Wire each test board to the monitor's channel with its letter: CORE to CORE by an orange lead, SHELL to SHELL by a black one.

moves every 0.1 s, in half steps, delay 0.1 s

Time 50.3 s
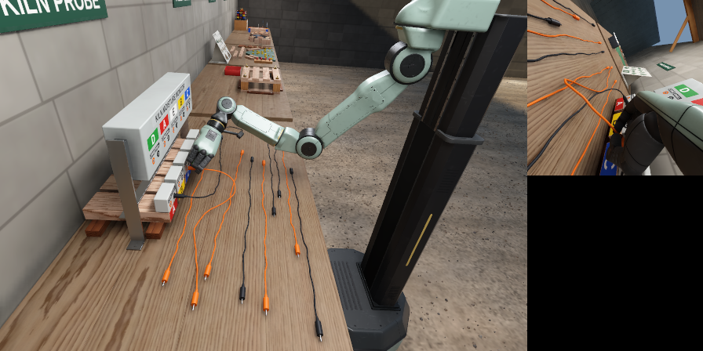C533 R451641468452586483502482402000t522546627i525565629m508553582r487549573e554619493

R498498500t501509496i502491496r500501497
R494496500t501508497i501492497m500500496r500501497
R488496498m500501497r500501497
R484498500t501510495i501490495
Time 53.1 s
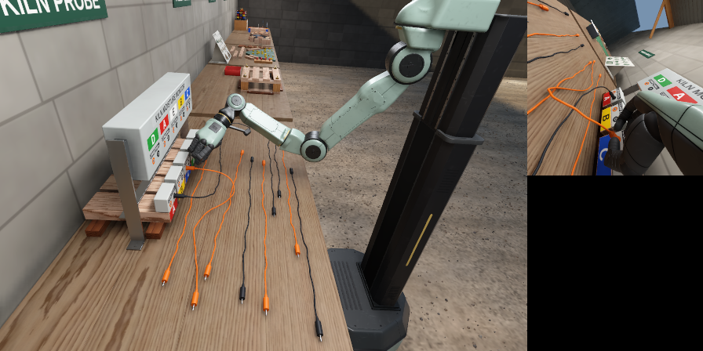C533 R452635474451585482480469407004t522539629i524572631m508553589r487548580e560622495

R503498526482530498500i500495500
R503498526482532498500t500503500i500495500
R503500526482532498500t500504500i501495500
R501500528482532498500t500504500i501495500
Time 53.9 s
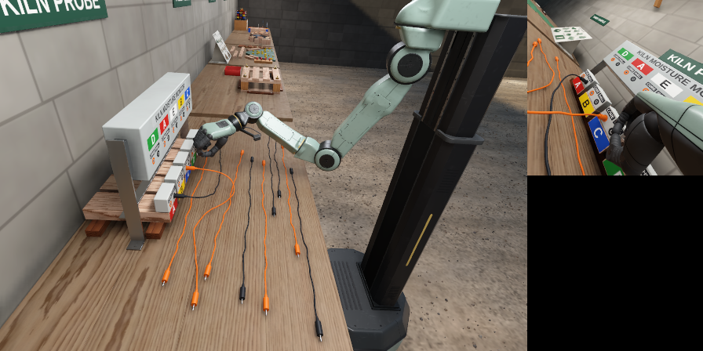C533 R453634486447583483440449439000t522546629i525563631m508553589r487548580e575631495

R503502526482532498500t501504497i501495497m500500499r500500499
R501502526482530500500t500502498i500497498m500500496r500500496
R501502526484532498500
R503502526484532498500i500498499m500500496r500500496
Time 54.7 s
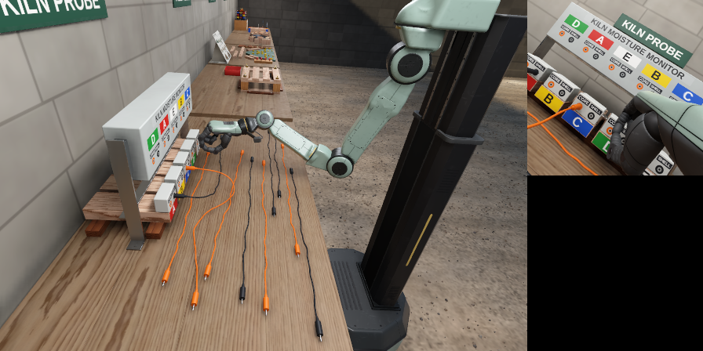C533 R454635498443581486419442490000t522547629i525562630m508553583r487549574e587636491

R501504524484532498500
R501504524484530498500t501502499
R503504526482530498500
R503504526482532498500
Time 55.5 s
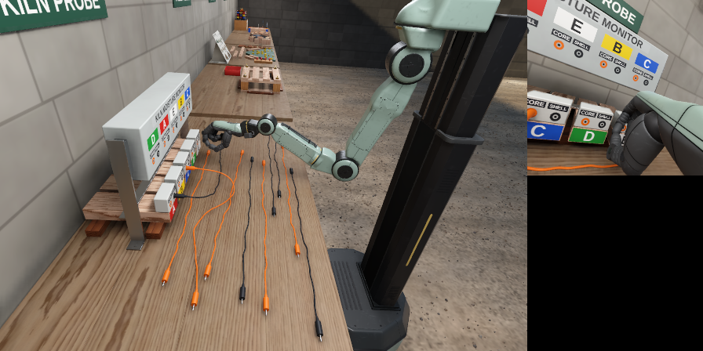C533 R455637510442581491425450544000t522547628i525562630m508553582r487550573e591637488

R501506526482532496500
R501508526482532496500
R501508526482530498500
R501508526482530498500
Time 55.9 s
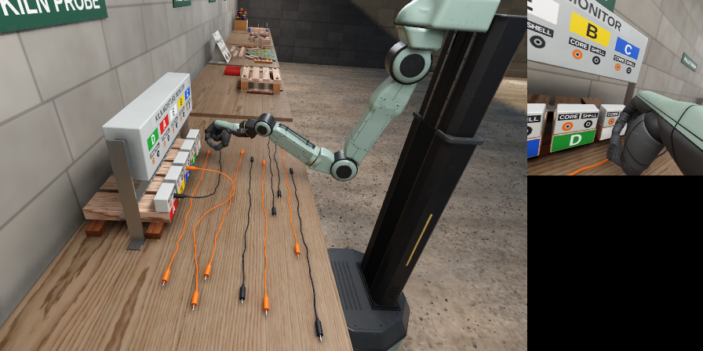C533 R456638516442581494437460567000t522547628i525562630m508553582r487550573e589637487

R501508526482532496500
R501508526484532496500
R501508526484532496500
R501508526482532496500
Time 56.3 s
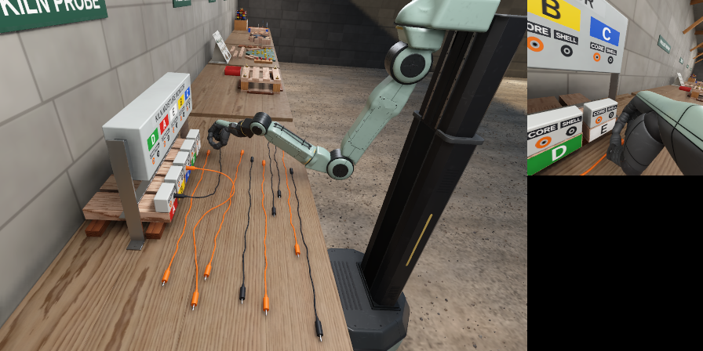C533 R456640522442582497455472585000t522547628i525562630m508553582r487550573e585636487

R501508526482530498500
R501512526482530496500
R501510526482532496500
R501510524482532496500
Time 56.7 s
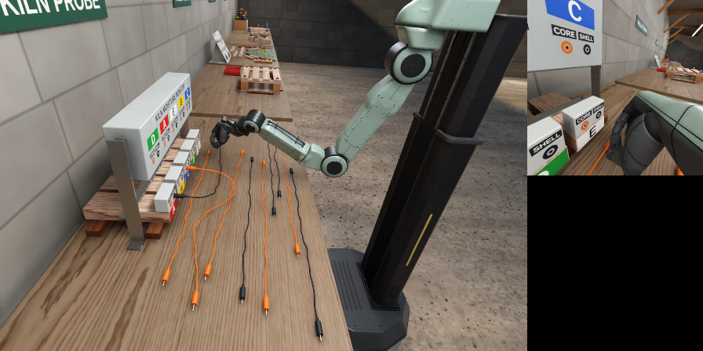C533 R456642528444583498476486596000t522547628i525562630m508553582r487550573e579634488

R501508522484528496500
R501508520486522498500
R502506516490516498500
R500502510494510498500
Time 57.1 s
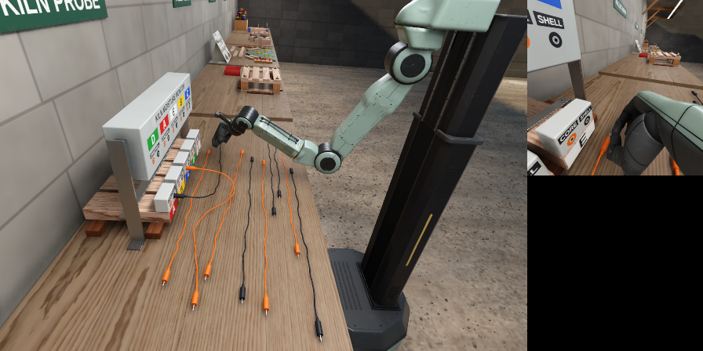C533 R457645533445583499495498600000t522547628i525562630m508553582r487550573e573631489

R500500504498506498500
hold
hold
hold
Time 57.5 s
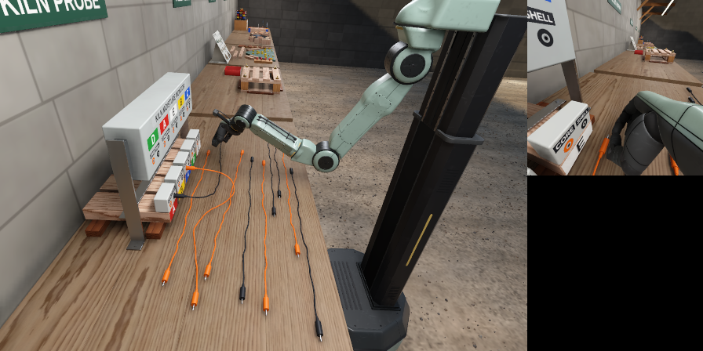C533 R457645533446584500499500600000t522547628i525562630m508553582r487550573e571630490

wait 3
R484510500
R468520499
R454528499
R450530499498500502500
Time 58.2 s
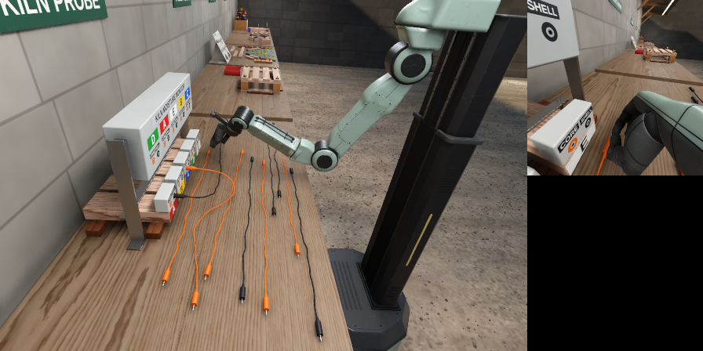C533 R453647533446584500499500600000t522547628i525562630m508553582r487550573e569628490

R464528499
R480528499
R492526500
R500526500500498500500
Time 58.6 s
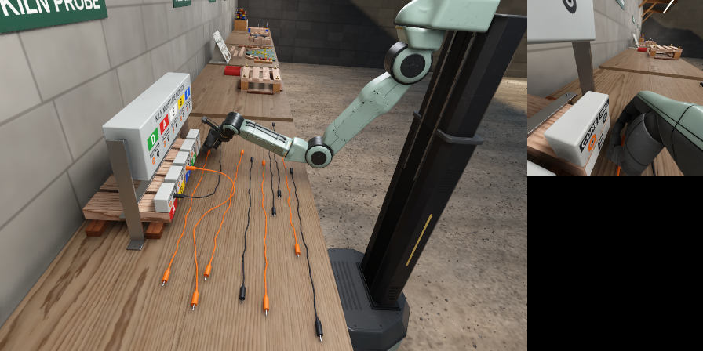C533 R445653533445584499499500600000t522547628i525562630m508553582r487550573e564625490

R506522500500494500500
R514514498500488500500
R520506499500478500500
R526502499500472500500
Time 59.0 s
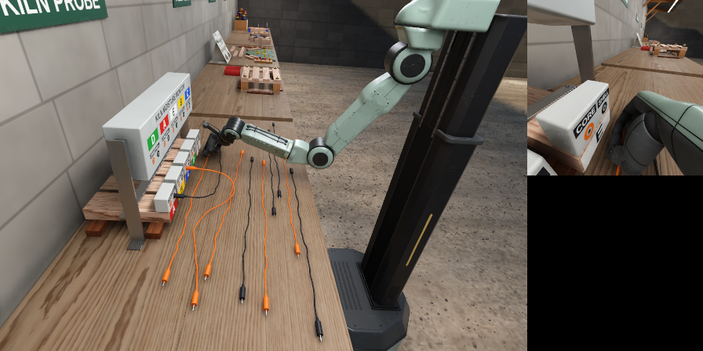C533 R446658533446584496494500600000t522547628i525562630m508553582r487550573e566627490

R526500499500476502500t500505497i501494497
R520500499500480502500t502513493i503487492
R510500500t503520488i504481487m500500498r500501498
Rt503521488i504481487m500500497r500501497
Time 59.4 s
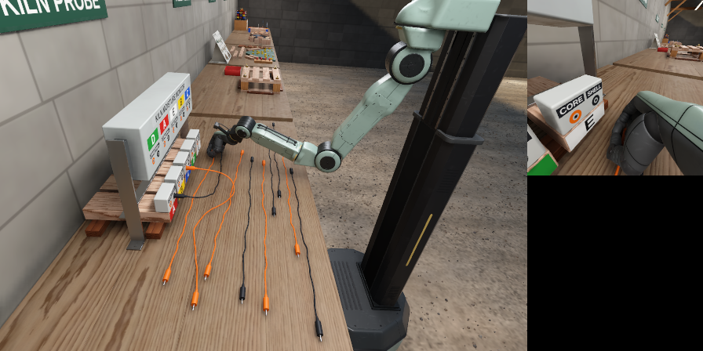C533 R451658532447584487476500597000t522547628i525561630m508553582r487550573e575631492

R500500500500500500500m500500496r500501497
Rm500500497r500501497
R500500500m500501497
Rt504521487r500501498
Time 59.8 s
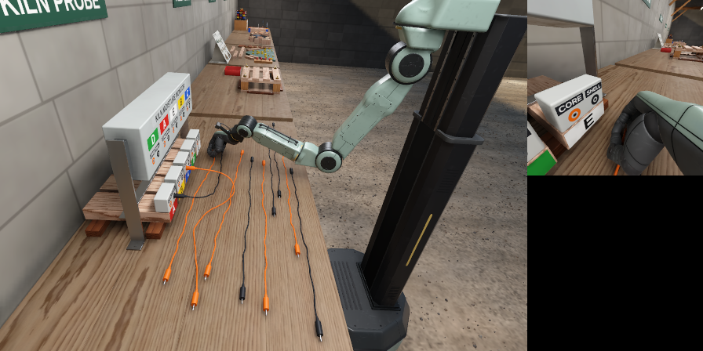C533 R452658532447584486475500597000t522548628i526560630m509553578r487551569e575631492

R500496500t503518489i503484489m500501500r499500500
R500490500t502507495i501496495m500499505r500498504
R500480500t500493501i498511500m499501508r500497509
R500470500502498498500t500487502i498516501m499499511r500500508
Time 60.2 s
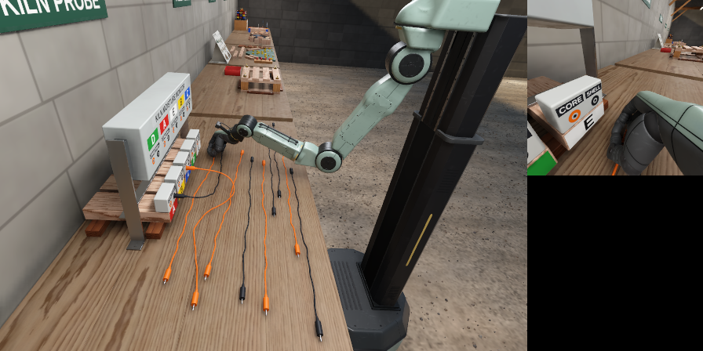C533 R452657532447584486475500597000t522548628i526561630m509553578r486551569e575631492

R500462500506492496500t500488503m500498506r500499507
R500464500508488494500t500493500m500499505r500499504
R502468500512482492500
R502478500516478490500
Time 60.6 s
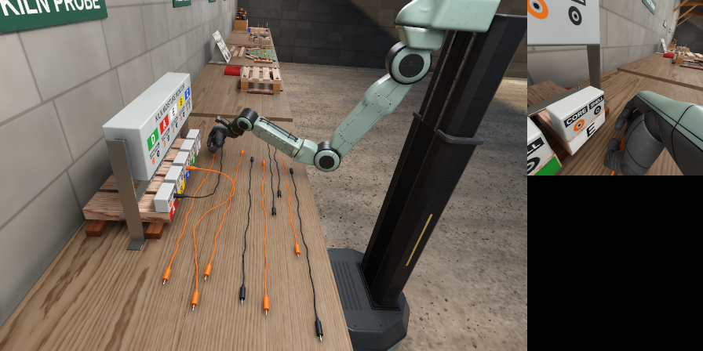C533 R452650532450585487470497595008t522537630i524576631m508552588r486549579e573630492

R502484502518476490500
R504486502518474488500
R504488500520472489500
R504488500520472489500
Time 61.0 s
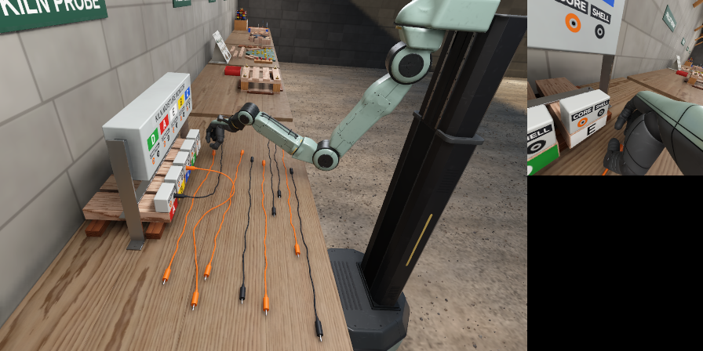C533 R453646532459591490453488587009t522536629i524577631m508552589r486548579e572630493

R506490500518474488500
R506490500518474488500
R506492500518474488500
R504494500518474490500
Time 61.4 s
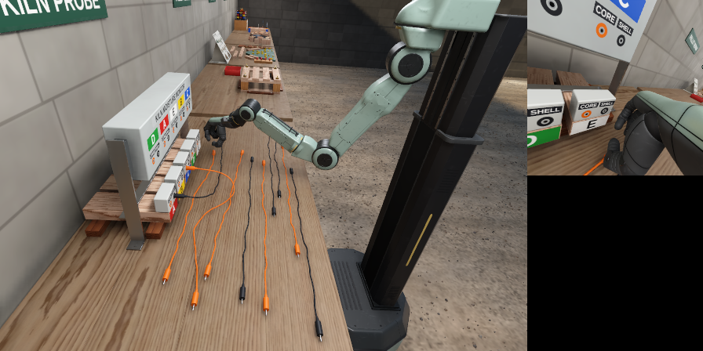C533 R455644533469595497434481573009t522536629i524577631m508552589r486548579e572630494

R504494498520474491500
R506494498520474489500
R506496498518474488500
R504498500518474488500
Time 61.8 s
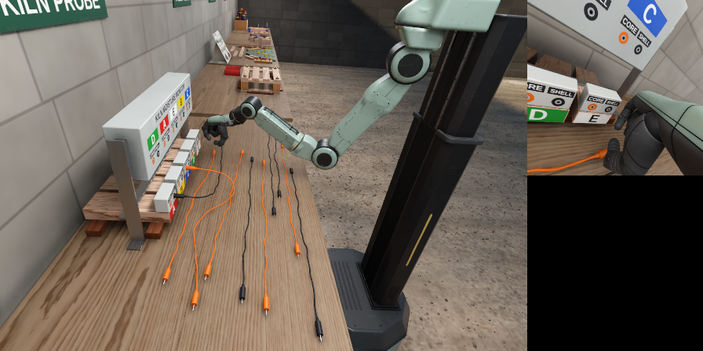C533 R456643533477597506419477555009t522536629i524577631m508552589r486548579e572629495

R504498500518474488500
R504500498518474488500
R502500498520474489500
R502502498520474489500
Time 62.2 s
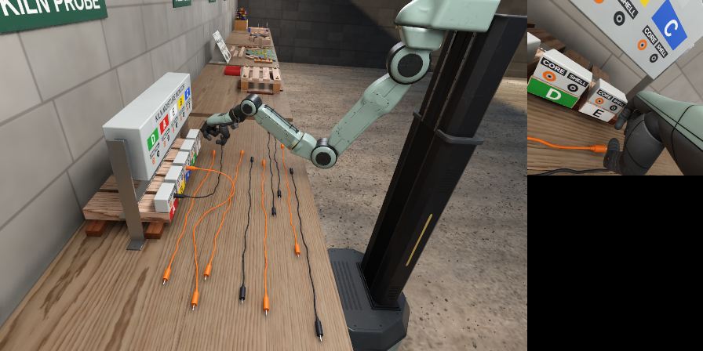C533 R457642533483597516408478534009t522536629i524577631m508552589r486548579e571629496

R502504498518474488500
R500504500518474488500
R500504500518474488500
R500506498518474488500
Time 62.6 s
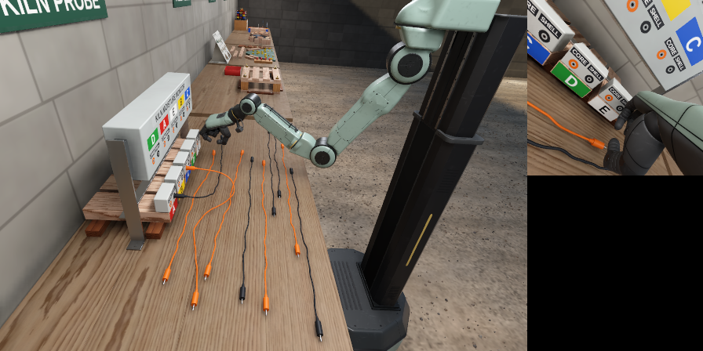C533 R458643534487595528402483511009t522536629i524577631m508552589r486548579e570628496

R498508498518474488500
R496508498518474488500
R494508498518476490500
R494508500516478492500
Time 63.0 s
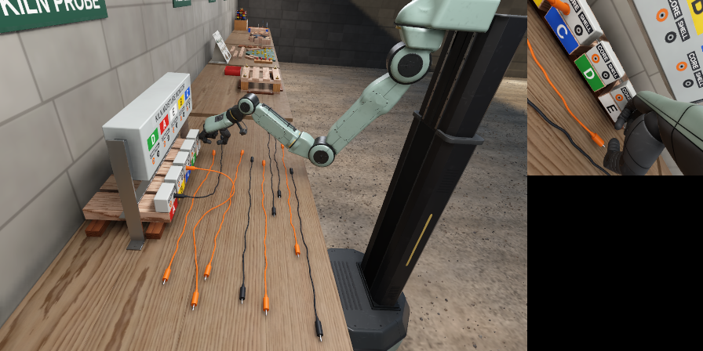C533 R457644534489591539401492489009t522536629i524577631m508552589r486548579e569628496

R496506500512482492500
R498504500506488494500
R498502498504494498500
hold
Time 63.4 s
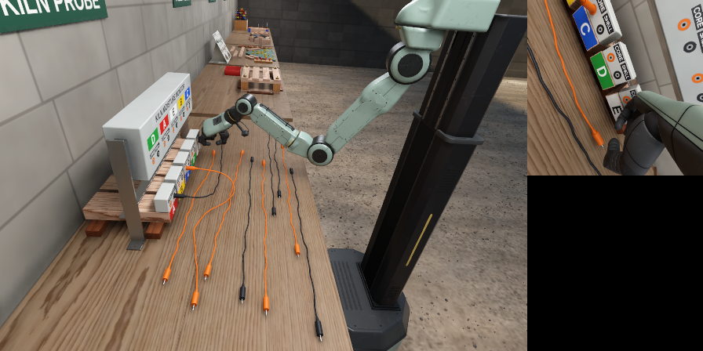C533 R456646534488588546403499475009t522536629i524577631m508552589r486548579e567627497

hold
hold
hold
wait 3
R500518502500496500500t500499500i500501500
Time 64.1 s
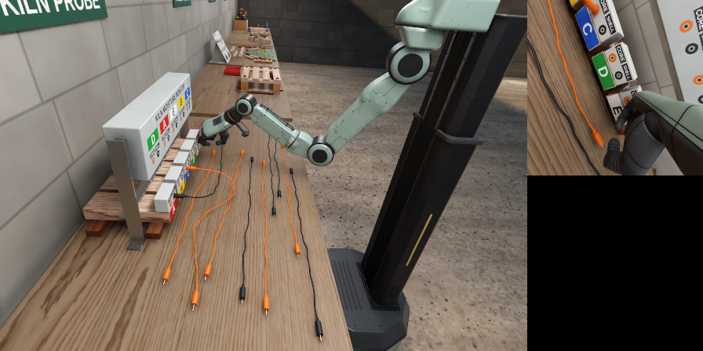C533 R456646534487587547403500475009t522536629i524577631m508552589r486548579e568627496

R502538504500492498500
R502550504498492498500i499501500
R500548504498494500500t500502500i500498500
R502536502t500505500i500495500
